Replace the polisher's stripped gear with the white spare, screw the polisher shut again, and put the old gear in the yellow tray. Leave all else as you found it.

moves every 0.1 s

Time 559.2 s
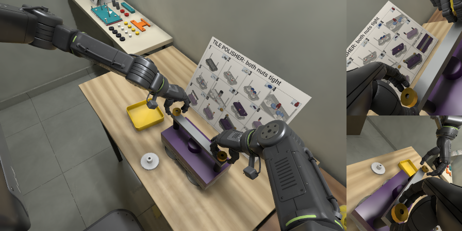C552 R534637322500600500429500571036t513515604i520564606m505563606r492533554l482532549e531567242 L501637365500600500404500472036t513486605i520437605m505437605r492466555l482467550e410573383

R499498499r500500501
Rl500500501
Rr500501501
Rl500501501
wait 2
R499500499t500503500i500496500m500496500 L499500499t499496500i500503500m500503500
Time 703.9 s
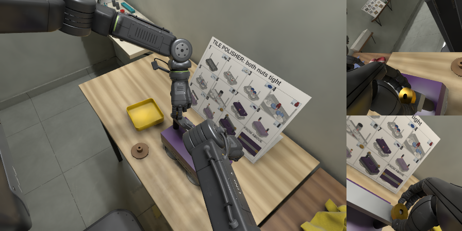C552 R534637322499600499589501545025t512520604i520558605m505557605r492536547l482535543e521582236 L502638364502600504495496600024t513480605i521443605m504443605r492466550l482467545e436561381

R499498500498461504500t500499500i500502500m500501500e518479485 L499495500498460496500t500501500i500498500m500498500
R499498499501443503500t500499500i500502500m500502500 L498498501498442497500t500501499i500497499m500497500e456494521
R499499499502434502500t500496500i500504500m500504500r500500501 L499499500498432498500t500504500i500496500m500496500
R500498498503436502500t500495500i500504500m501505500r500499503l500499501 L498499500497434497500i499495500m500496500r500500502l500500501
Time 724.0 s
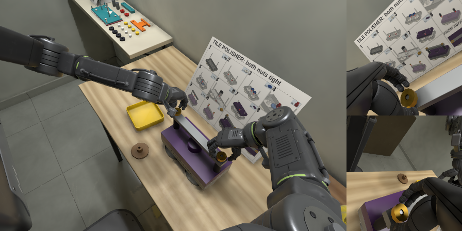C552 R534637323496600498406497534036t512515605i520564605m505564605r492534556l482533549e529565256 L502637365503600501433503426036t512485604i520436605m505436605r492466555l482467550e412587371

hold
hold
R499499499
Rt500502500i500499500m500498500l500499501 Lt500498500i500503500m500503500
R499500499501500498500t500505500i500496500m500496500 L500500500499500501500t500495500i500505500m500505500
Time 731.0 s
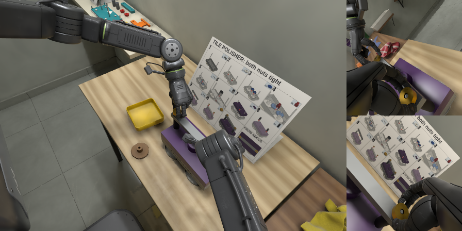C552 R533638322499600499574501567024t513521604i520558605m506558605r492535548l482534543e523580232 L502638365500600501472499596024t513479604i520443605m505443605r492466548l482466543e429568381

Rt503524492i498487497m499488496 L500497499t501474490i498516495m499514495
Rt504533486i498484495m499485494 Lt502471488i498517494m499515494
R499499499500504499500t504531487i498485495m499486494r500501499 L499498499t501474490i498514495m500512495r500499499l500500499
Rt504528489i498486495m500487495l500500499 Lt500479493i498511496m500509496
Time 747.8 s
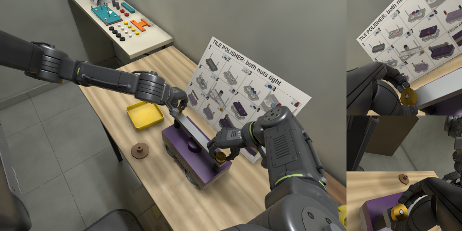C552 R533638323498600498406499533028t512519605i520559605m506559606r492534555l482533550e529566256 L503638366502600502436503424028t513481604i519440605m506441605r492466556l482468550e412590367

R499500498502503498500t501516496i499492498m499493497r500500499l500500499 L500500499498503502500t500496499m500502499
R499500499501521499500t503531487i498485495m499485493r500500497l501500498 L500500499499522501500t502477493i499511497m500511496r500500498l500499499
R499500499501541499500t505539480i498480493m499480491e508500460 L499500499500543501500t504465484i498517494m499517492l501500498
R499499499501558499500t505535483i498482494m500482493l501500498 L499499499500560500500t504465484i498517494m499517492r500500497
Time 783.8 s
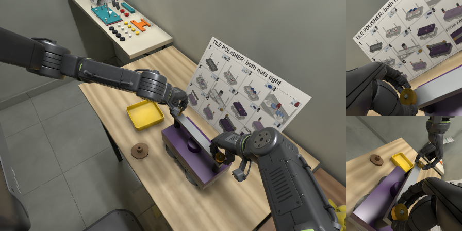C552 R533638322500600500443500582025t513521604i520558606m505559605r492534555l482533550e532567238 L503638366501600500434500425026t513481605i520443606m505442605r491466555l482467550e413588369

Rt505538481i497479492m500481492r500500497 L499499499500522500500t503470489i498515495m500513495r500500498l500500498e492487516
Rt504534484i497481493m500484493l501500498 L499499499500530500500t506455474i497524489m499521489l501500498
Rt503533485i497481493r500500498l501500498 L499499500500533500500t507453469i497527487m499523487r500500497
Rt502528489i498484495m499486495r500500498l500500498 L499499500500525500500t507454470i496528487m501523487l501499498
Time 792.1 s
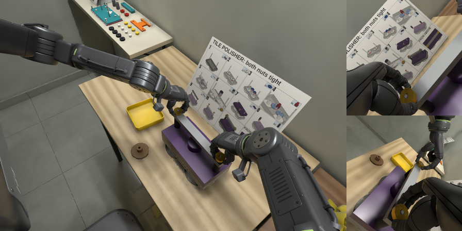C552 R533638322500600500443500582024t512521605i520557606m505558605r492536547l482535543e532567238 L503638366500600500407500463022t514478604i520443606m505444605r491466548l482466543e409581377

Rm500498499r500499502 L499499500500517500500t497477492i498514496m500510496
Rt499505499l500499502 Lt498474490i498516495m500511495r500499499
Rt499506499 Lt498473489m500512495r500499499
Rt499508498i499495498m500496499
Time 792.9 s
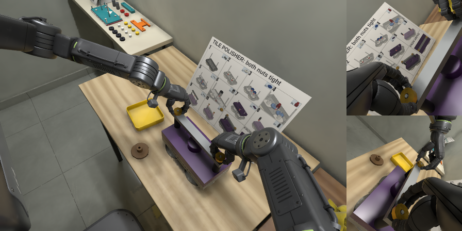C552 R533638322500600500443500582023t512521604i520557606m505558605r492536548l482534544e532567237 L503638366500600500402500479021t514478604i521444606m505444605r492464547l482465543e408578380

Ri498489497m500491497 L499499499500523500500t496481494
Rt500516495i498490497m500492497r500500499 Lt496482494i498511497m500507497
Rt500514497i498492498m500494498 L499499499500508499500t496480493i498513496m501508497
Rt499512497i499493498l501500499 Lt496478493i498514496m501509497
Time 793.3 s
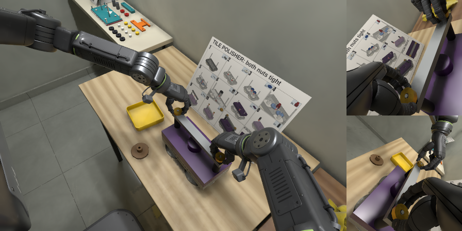C552 R533638322500600500443500582023t513521604i520556606m506557605r492536547l481535543e532567237 L503638366500600500400500498022t514478604i521443606m504444605r492464547l482465543e409575383

Rt499511497m500495498 Lt496476491i498515495m501510496
Rt499508498i499495499m500496499 L500499499500501500500
Rt499507498m500497499
Rt499508498l500500501
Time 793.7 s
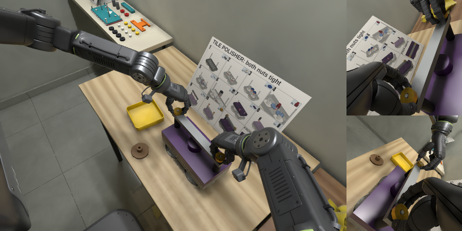C552 R533638322500600500443500582024t512521604i520557606m506558605r492536547l482535543e532567237 L503638366501600500400501498022t514478604i521444606m505444605r492464547l482465543e408575383

Rt500511498i499493499m499495499
Rt500514497i499491498m499493498
Rt500516496 Lt495477492i497514496m500509497
Rt500512497i499493498m500494498l500500499 L500500497t495478492
Rt499509498i499494498m500496498 Li497513496m500508497
Rt499506499i499496499m500497499 Lt495479493
Rt499505499m500498499r500500501l501500501 Lt495480493
Rr500500502
Rr500499502l501499502
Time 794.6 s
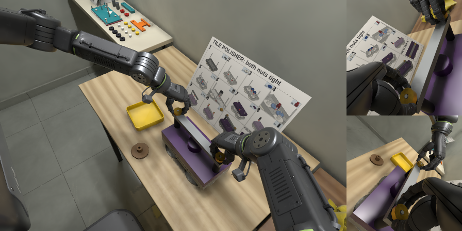C552 R533638322500600500443500582024t512520605i520557606m505558605r492536549l482535544e532567237 L503638366501600500400501498022t513479604i520444606m505444605r492464547l482465543e409575383

Rt499507499 Lt496479493
Rt499508498i499495499m500496499 L499500498500506500500t496477492i499514496m501509497
L499500498500518501500t496476491m501509496
Rr500501499l500501499 L499500498500524501500
L499500498500521500500t496477492i498513496m500509497e510483509
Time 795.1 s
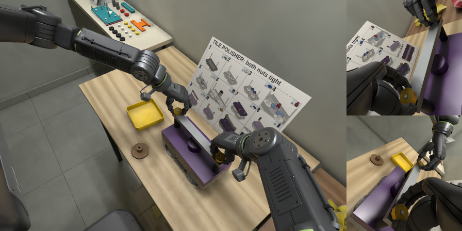C552 R533638322500600500443500582024t512520604i520557606m505558605r492535549l482534544e532567237 L503638366500600500401500511022t513479604i521444606m505444605r492464547l482465543e410572384

Rt499510498i499494499
Rt500512497i499493498m500495498
Rt500511497r500500499 Lt496479493i497511496
Rt500509498i499494498m500495499l500500499 L500499501t497481494i497509497
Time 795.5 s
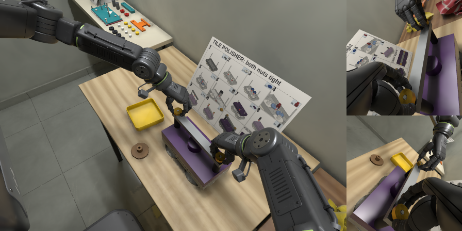C552 R533638322500600500443500582024t512521604i520557606m505558605r492536548l482535544e532567238 L503638365500600500402500522022t512478604i521446605m505443605r492464547l482465543e411570385

Lt497482494m501509496
Rt500512497i499492498m500494498 Lt497481494
Rt500513497m500493498 Lt498488497i499506498m500506498
L499498500t499498500i500501500m499501500
Rt500512497 L499497500501499499500t500501500i500499500m499499500
Lt500501500i500499500m500498500
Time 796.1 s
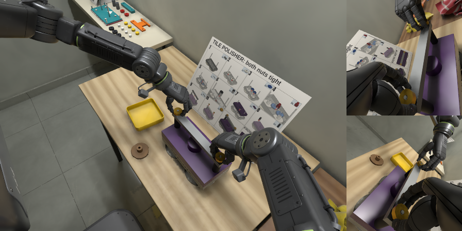C552 R533638322500600500443500582023t512521604i520557606m505558605r492536547l482535543e532567238 L503638365500600500402500522025t513480605i520443606m505442605r492464547l482465543e411569386

Rt499510497i499493498m500495498 L499498499500492500500t499502500i500499500m500498500
Rt499509498 L499499498500475500500t499502500i500498500m500498500
Ri499494498 L499499498500456500500t499505500i500493500m500495500r500500501l500501501
Rt500512497i499493498m500494498 L500499499500443499500t500504500m500496500r500503503l500501503
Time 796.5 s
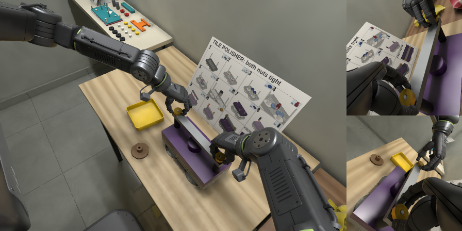C552 R533638322500600500443500582024t512521604i520556605m505557605r492536547l482535543e532567238 L502638365499600500400499502031t512483605i520440606m505439605r492464547l482465543e409573383

Rt500516496i499491498m500493498 L500498500500436498500i499496500r500502505l501502504
Rt500519494i499490497m500491497 L501498501501433498500r500501503l500501505
Rt500518495 L500498500501439498500r500500502l500500503e520532465
Rt500516496i498491498m500492498 L499498500501457499500r500500502l500500503
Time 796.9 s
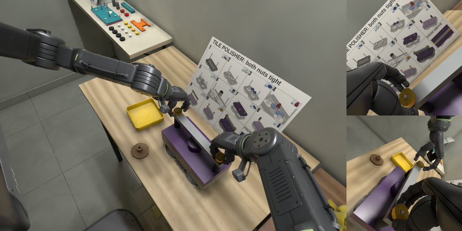C552 R533638322500600500443500582023t513522604i521556605m505557605r492536547l482535543e532567238 L503638365500600499421500439037t512485605i520436606m505436605r492466552l482467548e411585373

Rt500514496i498492498m500493498
Rt500512497m500494498 L499499500r500500502
Rt499509498i499493499m500495498 L499499500501497500500r500500502
Rt499508499i499494499 L499500500
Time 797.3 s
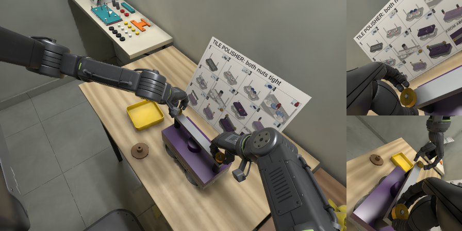C552 R533638322500600500443500582023t513521604i520557606m506558605r492536547l482535543e532567238 L502638365501600500435501424037t512486605i520436606m505436605r492466554l482467550e414588370

Rt499507499i499495499m500496499
Rt499505499i499496499m500497499r500500501l500500501 L500500499t500495500i500506500m500505500r500500501
Rt499504499i500497499m500498500r500500502l500499502 L500501499
Rt499503499r500499503l501499503 L500502500500501501500t500495500i500506500m500505500
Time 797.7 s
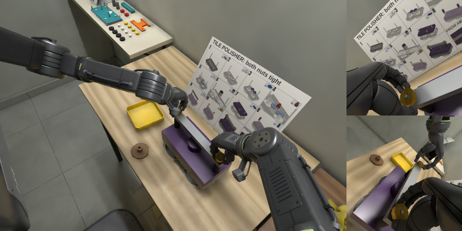C552 R533638322500600500443500582025t512520605i521557606m506558605r492536549l482534544e532567238 L503638365501600500435501424029t512482605i520441606m505440605r492466555l482467550e414588369

Rr500499503 Lt500495500i500505500m500505500
Rl501500502 Lt500495500i500501500m500505500
Rt499507499i499495499m500496499l500500501 Lt501495499i500505499m500503499
Rt500510498i499494499m500495498r499500499l500500499 L499500499500504500500t503474491i498515495m500512495r500500498l500500499
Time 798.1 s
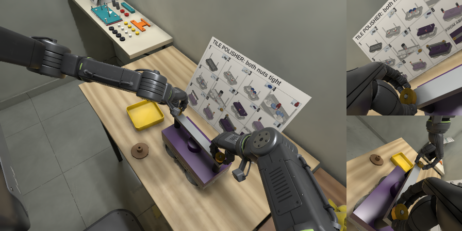C552 R533638322500600500443500582024t512521605i521557606m506558605r492535551l482534546e532567238 L503638366500600500434500425025t513479605i520443606m505442606r492466555l482467550e414588370

Rt500512497i498493498m499494497r499500498 L499500499500514500500t505459479i497523491m499520490l501500498
Rt500509498i499494499m499495498l500500498 L499499499500524500500t505459477i497524490m499521489r500500497
Rt500507499i499495499m500496499r500501498 L499499500500532500500t504460478m500521490l501500498
Rt500508498i499494499m500495499l500501499 L499499500500531499500t502463481m502519492r500500498l500500498
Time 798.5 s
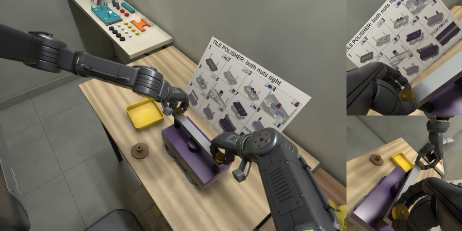C552 R533638322500600500443500582024t513521605i521557606m505558605r491535549l482534544e532567238 L503639365500600501418500443019t517476604i521445605m504444605r492466552l483467547e411585373

Rr500501498l500501499 L499499501500522499500t500467483i497520492m503517492r500500498l500500498
Rt500506499i499495499m500496499 Lt496472487i497516494m500514494r500500498l500500498
Rt499505499i499496499m500497499r500500501 L499499499t492479492i497512496m501510496r500500498
Rt499504499i499497499m500498499l501500501 Lt489485496i497509498m500507498r500500498l500499498
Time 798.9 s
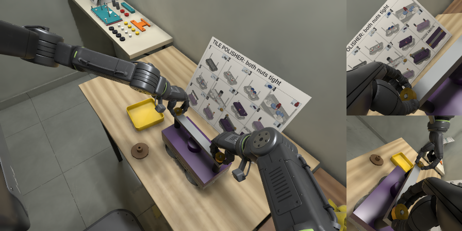C552 R533638322500600500443500582024t513520605i520557606m505558605r491536548l482535544e532567238 L503639366501600500411501455020t519477604i521444605m504444605r492467550l482467545e409583376

Rr500499502l501499502 Lt489489497i498507499m501505499r500500498
Rr500499502 L499499499t490491498i498506499m501504499r500499498
Rt500509498i499494499m500496499 L499499499500503500500t496493498i499505499m501502499l500499499
Rt500514496i499492498m500493498r500501500 L499499499500509500500i499506498m501503499
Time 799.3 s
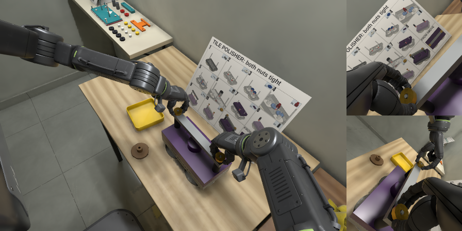C552 R533638322500600500443500582024t513521604i520557606m505558605r492535550l482534545e532567238 L503638366501600500410501456023t513479605i520443606m505443605r492466548l482466544e409583376

Rt501519494i499489497m500491497r500501498l500501499 L499499499500512500500t497489497i499508498m501505498r499499500
Rt501518495i499490497 L499499499500510500500t498483495i498510497m500508497
Rt500516495r500501498l500500498 Lt499475491i498514495m500512495r499499500
Rt500515496i498491497m500492497r500501498l500500498 Lt500471488i498517494m500514494r500499499
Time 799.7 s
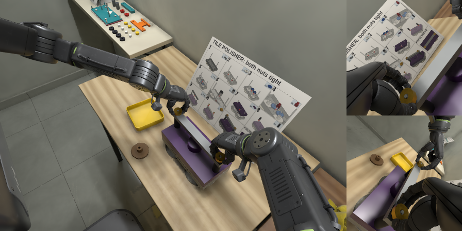C552 R533638322500600500443500582023t513522604i521556606m505557605r492536548l482534544e532567237 L503638366501600500406501465022t513478604i520444606m505443605r491465548l482465543e408581377

Rt500513497i498492498m500493498 Lt500470488i498517494m500515494
Rt500512497i499493498m500494498l500501499 Lt500470487i497517494r500499499
Lt499471488
Rt500507498i499496499m500496499 L500499499500501500500t499482494i498510497m499509497
Rt500501500i499499500m500499500l500499500 Lt500497500i501502500m500502500
Rt500499500i500501500m500501500 Lt500501500i501499500m500499500
Rt500499500i500501500m500501500 Lt500501500i501499500m501498500
Rt500498500i500502500m500502500 L499500499t499501500i500498500m500498500
Rt500498500i500502500m500503500 Lt499502500i500497500m500498500
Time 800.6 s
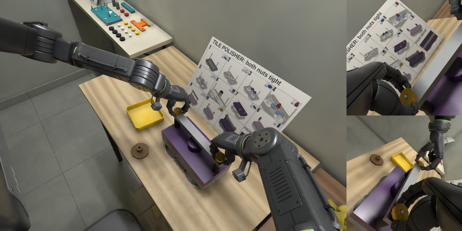C552 R533638322500600500443500582028t513519604i520559606m506560605r492536547l481534543e532567238 L503638366500600500406501466027t514481605i521442606m506441606r491464547l482465543e408581378

R499494498500502500500t500493500i500508500m500508500r500499502l500500502 L497494498t499507500i500493500m500493500r500500501l500500501
R499480494500505500500r500499503l501499502 L491479495500498500500t499508500i499492500m500493500r500503503l501502503
R499472486500511500500m500504500r500498506l501499505 L479473490500495500500t499506500r500502505l500502505e486492508
R500477473500523500500r500499504 L458484480500489500500r500501503l500501503e471498503
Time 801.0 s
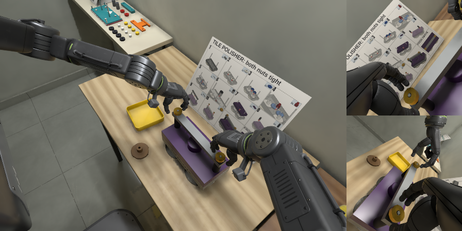C552 R533633320500600500449500586041t513513604i521566606m506567605r492535551l482533546e533564234 L499633364501600500407501463042t513488605i520434606m506434606r491466551l482467547e406580379

R500488461500533500500r500500503 L443507473500485500500r500500502e461507494
R499499453500540500500i499500500r500500502 L438534471500484500500r500500502l500500501e459516484
R499504450501543501500l500500501 L442554472500485500500e463521477
R499507450501544501500l500500501 L447567475500487500500t500499500r500500502
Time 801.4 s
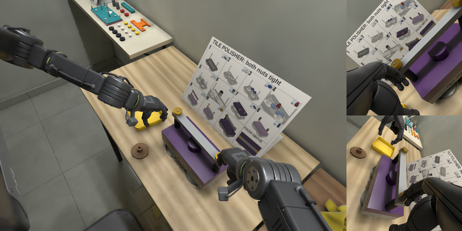C552 R533632306501600499489501599042t513512604i520567606m506567605r492534554l482533548e533560217 L481643356501600500414501448043t513489605i520433606m506433606r492466553l482467548e394583376

R499509451501545501500r500500501l500500501 L452570477500488501500r500500502l501500501
R500509451501545501500l500500501 L456566479500489500500l501500501
R501509451501545500500l500500501 L463554482500491500500l501500501
R501508452501545499500r500499501 L475535488r500500501l500500501
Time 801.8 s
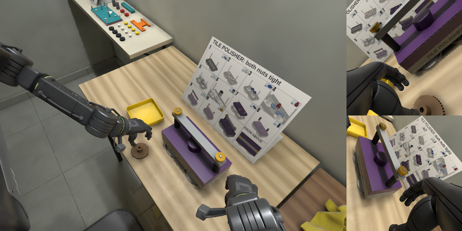C552 R533635290499600499536501593042t513512604i520567606m506567605r492534555l482533549e525562201 L468663350501600500421501439042t513488605i520433606m506433606r492466555l482467549e386590366

R501508458501540499500
R501505472501527499500
hold
hold
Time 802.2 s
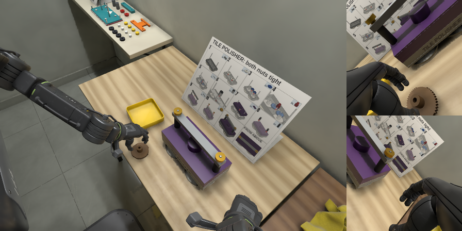C552 R534637281500600501561500579042t513512604i520567606m506567605r492534556l482533550e520563193 L466666349501600500422501438042t513488605i520433606m506433606r492466555l482467550e385591364

hold
hold
R499499499
hold
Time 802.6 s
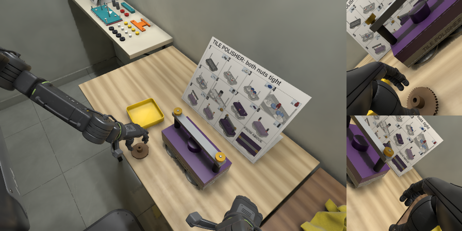C552 R534637281500600500562500579042t513512604i520567606m506567605r492534556l482533550e519563193 L466666349501600500422501438042t513488605i520433606m506433606r492466555l482467550e385591364

hold
L499500501
hold
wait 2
L499509500t500498500i500502500m500502500
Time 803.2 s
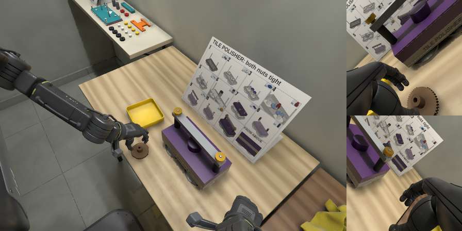C552 R534637281500600500562500579042t513512604i520567606m506567605r492534556l482533550e519563193 L466666349500600500422501438042t513488605i520433606m506433606r492466555l482467550e385591364

L499518500500500501500t500494499i500503499m500503499
L499523499t501479495i499511498m499511497r500500498l500500499e508506494
L499521499t500494499i500504499m500503499r500500499l501500500
Lt500504501i500499501m500499501r500500501
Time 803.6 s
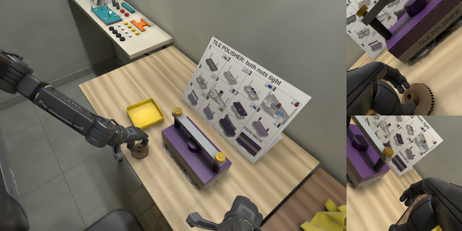C552 R534637281500600500562500579042t513512604i520567606m506567605r492534556l482533550e519563193 L466672349500600500422500438021t513474602i520441604m505441604r492466554l482467549e386593362

L499507500i500495501r500500501l500500501
hold
Lt500503500i500499500m500499500
hold
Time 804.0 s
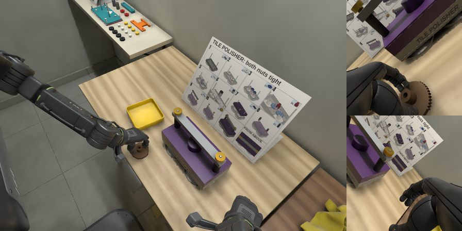C552 R534637281500600500562500579042t513512604i520567606m506567605r492534556l482533550e519563193 L466674349500600500422500438036t513485604i520436605m505437605r492466555l482467550e387593362

hold
Lt500496500i500503500m500503500
Lt500495500i500505500m500505500
Lt500495500i500505500m500505500
Lt500495500i500505500m500505500
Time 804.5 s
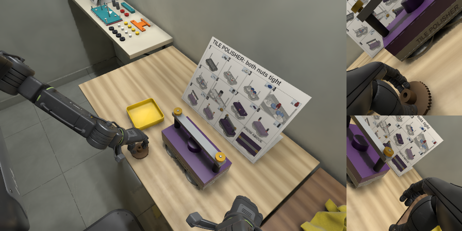C552 R534637281500600500562500579042t513512604i520567606m506567605r492534556l482533550e519563193 L466674349499600500422500438027t513481604i520441605m505441605r492466555l482467550e387593362

Lt500496500i500506500m500505500
Lt500496500i500506500m500505500
Lt500496500i500506500m500505500
Lt500496500i500506500m500505500
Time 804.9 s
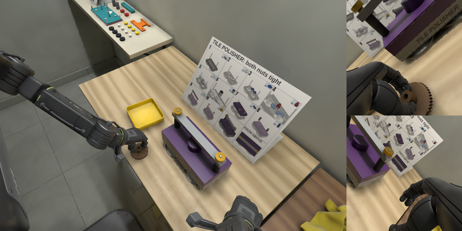C552 R534637281500600500562500579042t513512604i520567606m506567605r492534556l482533550e519563193 L466674349499600500422500438018t513477605i520447606m505446605r492466555l482467550e387593362

Lt500501500i500501500m500503500
L499499500t500494499i499503499m500502499
L499497500t501487496i499505497m500504497r500500498l501500498
L499490500t502483495i499507498m499506497
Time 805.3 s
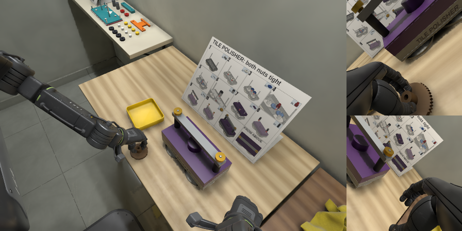C552 R534637281500600500562500579042t513512604i520567606m506567605r492534556l482533550e519563193 L466674349499600500422500438016t513476605i520448606m506448605r492466555l482467550e387593362

L499482500i499507497r500500497
L499474500t501485495i499509497m499507497l501500498
L499471500r500500498
L500477500r500500498l500500498
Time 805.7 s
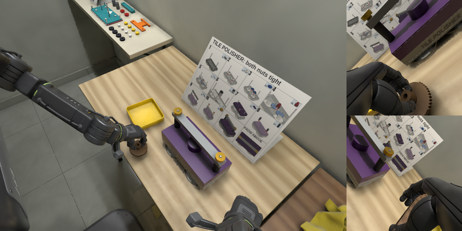C552 R534637281500600500562500579042t513512604i520567606m506567605r492534556l482533550e519563193 L466667349500600500422500438013t513474604i521449605m504448605r492466552l483467547e385591364

hold
Li498508498r500500498l500500498
L499498499
Lr500500498l500499498
